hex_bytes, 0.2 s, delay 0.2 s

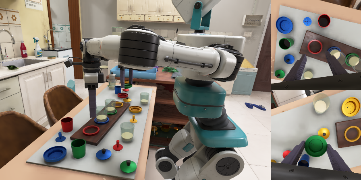R -44 333 1077, 0 100 1, -57 1 -82, 74. L -162 315 641, 0 100 0, -20 0 98, 65. Base. Camera 439, 1 32 95, 100 -4 0

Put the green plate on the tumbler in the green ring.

8E2A3379E7F97ED89A7548A266984F8008008007D9800800800
